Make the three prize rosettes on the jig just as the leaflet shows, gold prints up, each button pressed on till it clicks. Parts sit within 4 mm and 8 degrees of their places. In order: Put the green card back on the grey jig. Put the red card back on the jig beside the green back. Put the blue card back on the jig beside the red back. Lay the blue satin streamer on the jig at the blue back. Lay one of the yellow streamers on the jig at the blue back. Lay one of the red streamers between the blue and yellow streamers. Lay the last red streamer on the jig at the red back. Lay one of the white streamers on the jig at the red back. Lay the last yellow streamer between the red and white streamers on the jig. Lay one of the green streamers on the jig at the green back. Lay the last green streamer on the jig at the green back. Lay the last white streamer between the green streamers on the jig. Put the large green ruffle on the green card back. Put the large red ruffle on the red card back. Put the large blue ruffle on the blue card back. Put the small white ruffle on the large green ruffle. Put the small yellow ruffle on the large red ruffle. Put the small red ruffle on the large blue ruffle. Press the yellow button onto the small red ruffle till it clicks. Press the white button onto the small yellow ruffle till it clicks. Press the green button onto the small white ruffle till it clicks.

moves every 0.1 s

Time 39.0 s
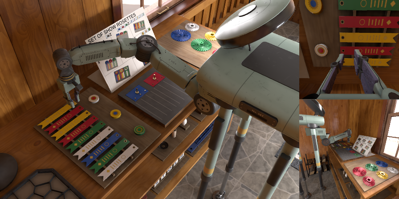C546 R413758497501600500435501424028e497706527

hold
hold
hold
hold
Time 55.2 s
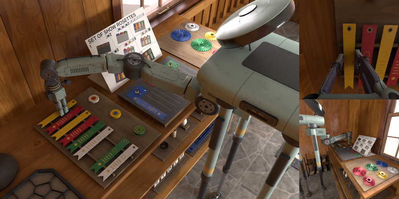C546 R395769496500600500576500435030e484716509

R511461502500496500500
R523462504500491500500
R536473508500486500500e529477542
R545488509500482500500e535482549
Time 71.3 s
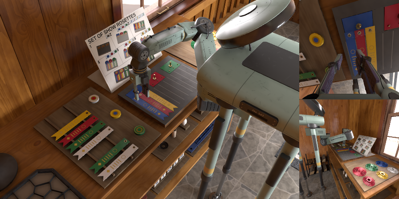C546 R490757505502600497583500556038e563704560

R466500482500520501500e463483490
R465500482500520501500e463490491
R465500482501520501500e459501492
R464501482501520501500e459503491
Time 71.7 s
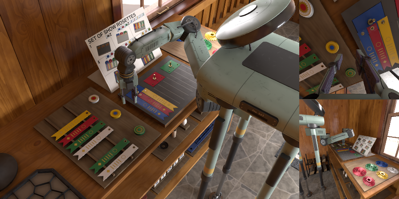C546 R475756497501600498595500530038e547700557

R465501482500520501500e462499488
R465500483500520501500e463504488
R464499482500520500500e461507486
R465501482501520500500
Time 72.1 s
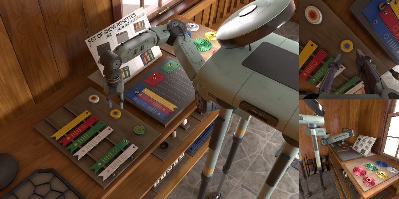C546 R461757490501600497600499501038e530702552

R465500482501520501500
R466500483501520501500
R465499483500520501500e468503480
R465500482500520500500e467509480
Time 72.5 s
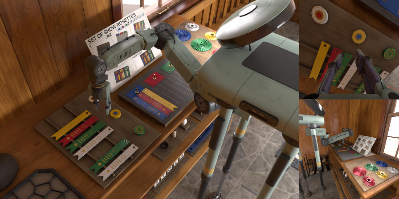C546 R446756483500600499596500473038e517701543

R465501482501520500500
R465501482501520500500
R466501483501519501500
R466508483500519501500
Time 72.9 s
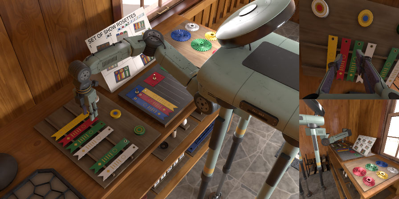C546 R432757475500600500585500447038e504703533

R468517484500518501500e477507476
R478525489500512500500e484507483
R490526495500505501500e492509494
R498518499500502501500
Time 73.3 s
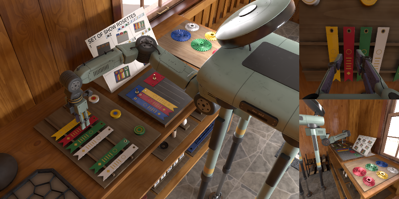C546 R424767471500600500576500435038e496706526

hold
hold
hold
hold
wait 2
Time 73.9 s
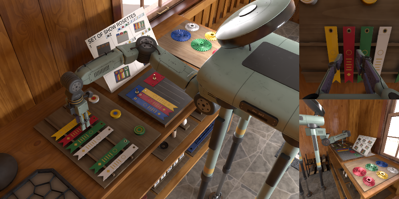C546 R424767471500600500576500435038e496707526

R498507499
R497514498
R498516498
R499512499500500500497
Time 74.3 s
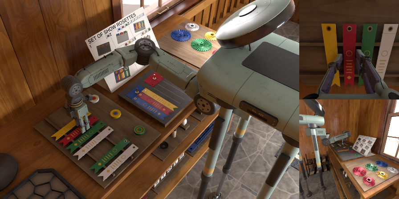C546 R423772471500600500576500435038e495710526

R500507500
R500503501
hold
hold
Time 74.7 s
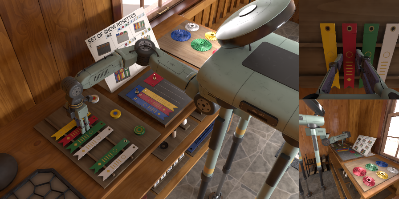C546 R423773471500600500576500435035e495711526

R501499500500500500494
hold
R501500501
hold
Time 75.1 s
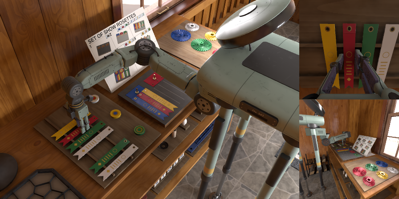C546 R424773471500600500576500435030e496711527

hold
hold
hold
R500500501
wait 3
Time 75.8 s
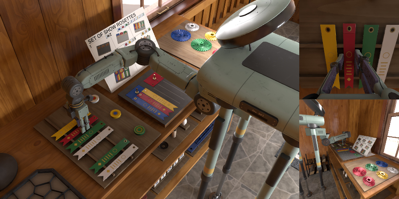C546 R424773472500600500576500435030e496711527

R500486500
R502472501500499500500e503485498
R510460506500495500500e511478504
R520461512500491500500e518479513
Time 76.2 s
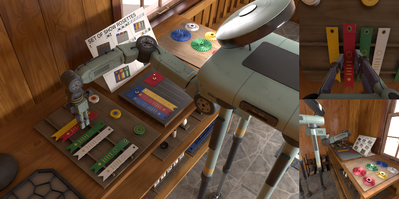C546 R425763472500600500578500437030e498706527

R530474519500486500500e526487524
R537489523500483500500e530495530
R540499525500481500500e534501533
R541500525500480500500e535503532
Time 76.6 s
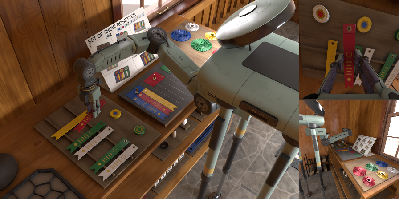C546 R439756481499600500589501455030e510702538

R542501526500480499500e536504530
R540501525500481499500e537504527
R540501525499481499500
R541500526499481499500
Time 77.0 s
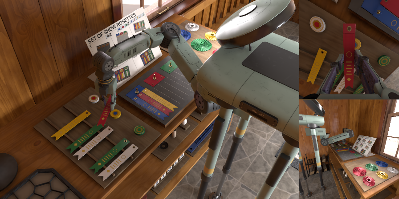C546 R456757491499600499598501482030e526704550

R541500525500481499500e540510522
R540501524500481499500e541509519
R540501524500481499500e542511517
R541501526500481499500e545514516
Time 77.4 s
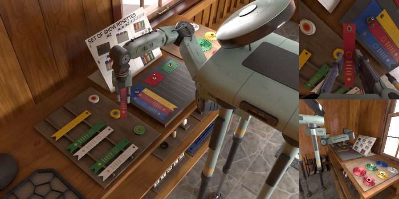C546 R473757501500600499600501509030e543709558

R541500526500480500500e547516514
R540500525500481499500e549507509
R541500525500481499500e554500505
R540500525500481499500e552501501
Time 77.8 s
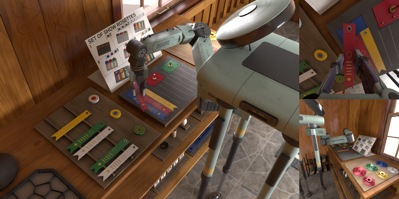C546 R490757512500600499593501536030e564712563

R540500525500481499500e556497497
R540500526500481499500e556500494
R540500525500481499500e556497489
R540502524500481499500e555502487
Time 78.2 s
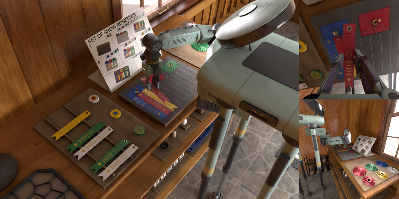C546 R507757522500600498580501560030e587712560

R537512523500482499500e552502484
R533522520500484499500e546510485
R522528514500490499500e529516491
R509527506500495500500e513517497
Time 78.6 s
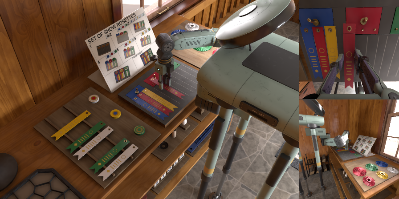C546 R520764530501600498566500575030e605716554

R502517501
hold
hold
hold
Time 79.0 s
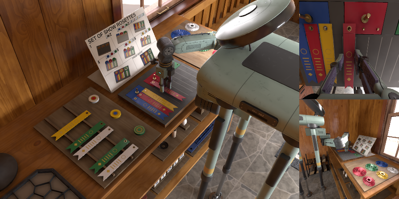C546 R520768531501600499565500576030e607719554

hold
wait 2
R499503501
R499506501500501500500
R499507500
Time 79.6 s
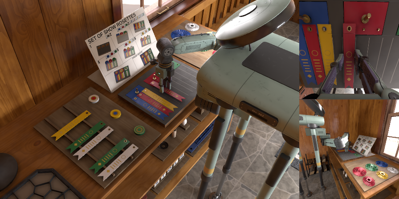C546 R520770531501600499565500576030e606719554

R500506500
R500504500
hold
hold
hold
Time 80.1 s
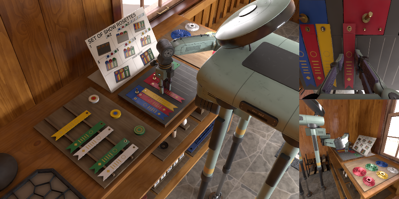C546 R520771531501600499565500576030e606720555

R500500500500500500508
hold
hold
hold
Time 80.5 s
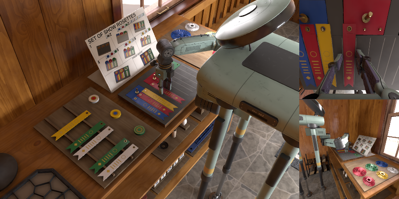C546 R520771531501600499565500576038e606720555

hold
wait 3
R499484499
R497470497500501500500e494483500
R488464489500507500500e483470502
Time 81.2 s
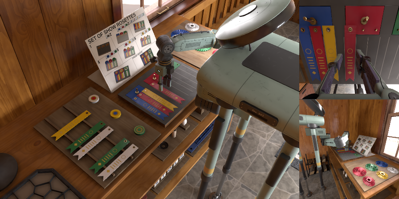C546 R519763530501600499566500575038e605717555

R479468479500513500500e471467505
R471480471500517500500e460467506
R467493467500519500500e455469505
R466500466500520500500e453474505
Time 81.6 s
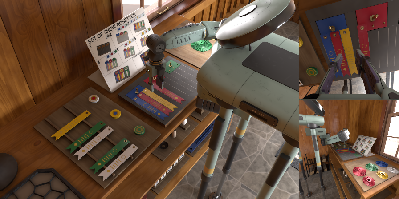C546 R507757518501600499583500556038e591704557

R465501466500521500500e446487507
R466500467499520500500e446495506
R465500466499520501500e442502504
R466500466500520501500e445499500
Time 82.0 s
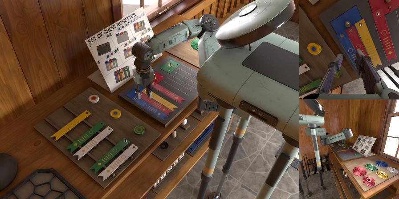C546 R493756504501600499595500531038e568699559

R466501466500521501500e443504497
R465500465500521501500e444501493
R466500466500520500500e443506490
R466500466500520500500e447500485
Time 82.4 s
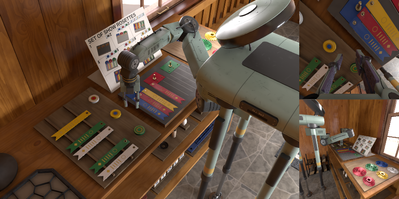C546 R479756490501600499600499502038e544700556

R466500466500521501500e449504483
R466500467500521501500e452505481
R467500467500520501500
R467501466500520500500
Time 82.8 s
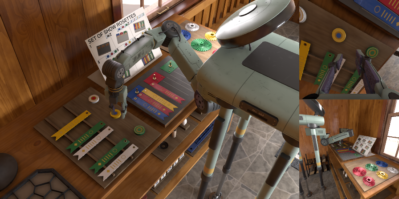C546 R464757476500600499596500473038e524701548

R466500466500520501500e458505473
R466500467500520501500e460508472
R466502467500520500500e464502469
R467508467500519500500
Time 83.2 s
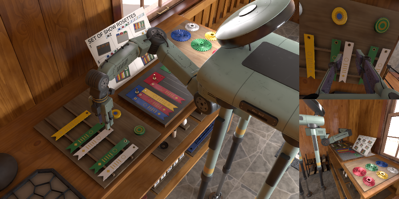C546 R450757462501600500584499446038e507702536

R470515470500518501500
R480524480500512501500
R490526491500506501500
R497518498e498505500
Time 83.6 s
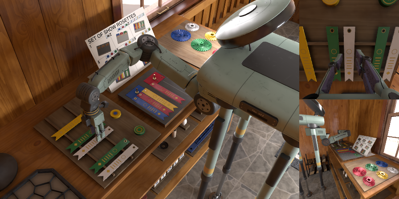C546 R443766455500600500575500434038e498705527

hold
hold
hold
hold
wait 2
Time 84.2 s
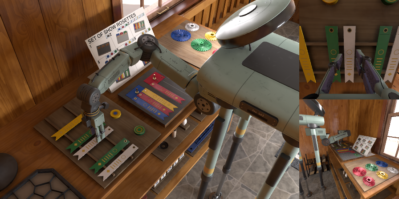C546 R443767455500600500576500435038e498705527

R499507499
R499514498
R499516498
R500512499
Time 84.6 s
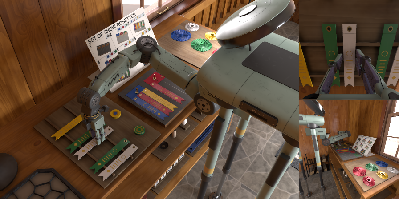C546 R443772454500600500576500435038e497707527

R500507500
hold
hold
R500500500500500500497
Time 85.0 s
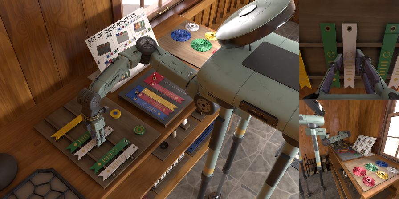C546 R443773454500600500576500435038e497708527

hold
R500500501500500500492
R501500501
hold
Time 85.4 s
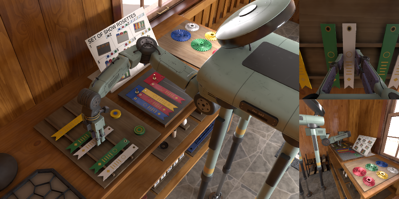C546 R443773455500600500576500435031e497708527

R501500501
hold
hold
hold
R501486500
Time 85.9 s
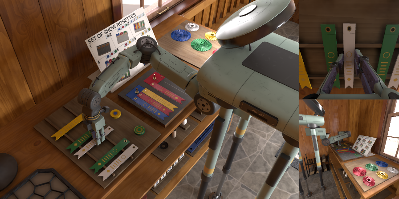C546 R443773455500600500576500435029e497708528

R502472502500499500500e505486500
R509461509500495500500e512481506
R518462518500491500500e520482515
R527473528500486500500e528490526
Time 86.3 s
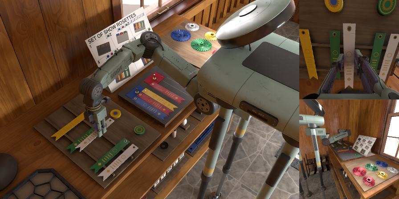C546 R447760458499600500580500440029e502702531

R533489535500483500500e533500533
R537498538500481499500e538506537
R539500539500480499500e541509536
R538501538500481499500e542511533
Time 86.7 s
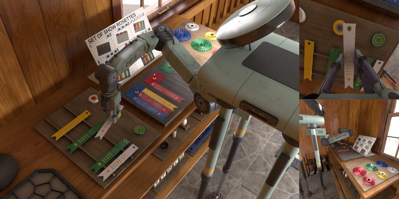C546 R461756473499600500593501462029e517703545

R538501538500481500500e544514531
R537501538500481500500e545516528
R538501539500480499500e548518526
R537501538500481499500e549519522
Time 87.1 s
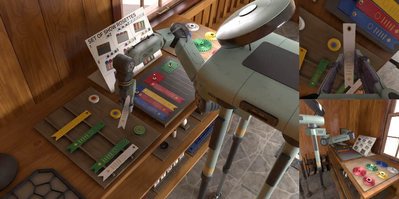C546 R477757489499600499599501488029e536709557

R538500539500481499500e556510518
R538500538500481499500e560503513
R539500538500480499500e565498508
R537501537500481499500e563502504
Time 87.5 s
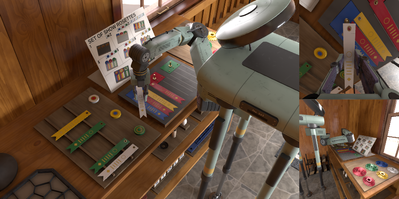C546 R493757504500600499599501516029e561712562

R537500538500481499500e565500499
R538500539500481499500e565499493
R538500538500481500500e566497487
R537500537500481500500e562495482
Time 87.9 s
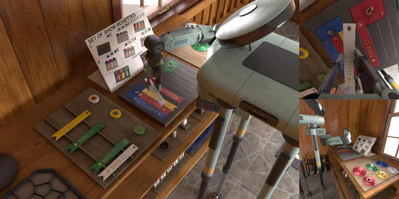C546 R508757520500600498591501541029e588713560

R537500538501480499500e558495479
R538500539501480499500e554495475
R536502537500481499500e548501476
R534512534500482500500e542503475
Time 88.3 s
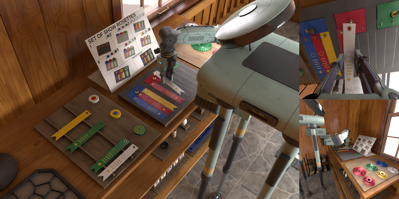C546 R524757536501600498576501565029e611712550

R530523531500484500500e535511479
R519528519501490499500
R508526509501495499500
R501517502
